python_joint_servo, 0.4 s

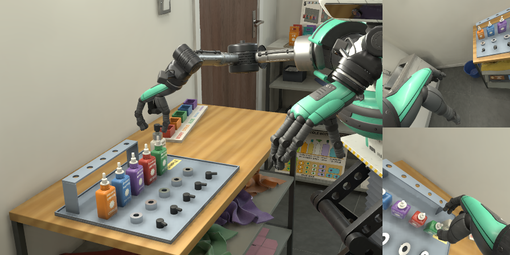R joints 86 39 -71 95 44 -99 83, 599 -188 153, 1 0 -100, 81 -59 0, 49, tips 15 15 124, 24 79 125, 6 79 125, -10 40 66, -22 39 59. L joints 1 70 47 133 81 -101 28, 370 363 274, 0 0 -100, -100 0 0, 96, tips 15 12 123, 21 -106 124, 4 -106 125, -13 -107 122, -28 -104 102. Torso joints 229. Base. Camera 694 1148 636, -14 -93 -34, -99 16 -3
right.servo_j([1.502, 0.679, -1.239, 1.667, 0.764, -1.735, 1.447])
right.gripper.move(0.049)
right.move_thumb(0.015, 0.015, 0.124)
right.move_index(0.024, 0.079, 0.125)
right.move_middle(0.006, 0.079, 0.125)
right.move_ring(-0.010, 0.040, 0.066)
right.move_little(-0.022, 0.039, 0.059)
left.servo_j([0.020, 1.217, 0.828, 2.323, 1.405, -1.761, 0.482])
left.gripper.move(0.096)
left.move_thumb(0.015, 0.012, 0.123)
left.move_index(0.021, -0.106, 0.124)
left.move_middle(0.004, -0.106, 0.125)
left.move_ring(-0.013, -0.107, 0.122)
left.move_little(-0.028, -0.104, 0.102)
torso.move(0.229)
base.move(0.000, 0.000, 0.000)

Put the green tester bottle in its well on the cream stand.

right.servo_j([1.480, 0.724, -1.236, 1.711, 0.768, -1.728, 1.451])
right.gripper.move(0.044)
right.move_thumb(0.015, 0.017, 0.124)
right.move_index(0.024, 0.076, 0.126)
right.move_middle(0.006, 0.076, 0.125)
right.move_ring(-0.010, 0.040, 0.065)
right.move_little(-0.021, 0.039, 0.059)
left.servo_j([0.020, 1.218, 0.828, 2.323, 1.405, -1.761, 0.482])
